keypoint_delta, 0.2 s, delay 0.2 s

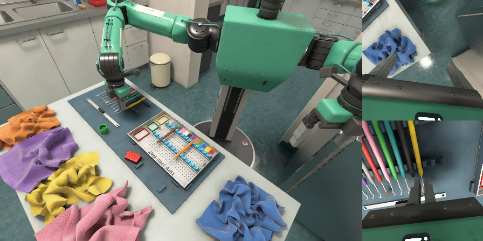R -232 550 586, 0 100 0, 73 0 -69, 8. L 362 347 269, 1 100 0, 100 -1 3, 110. Base. Camera 598, 4 73 68, 100 -5 0

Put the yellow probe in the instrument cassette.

R500519500497501503503501496 L500500500 B500500500
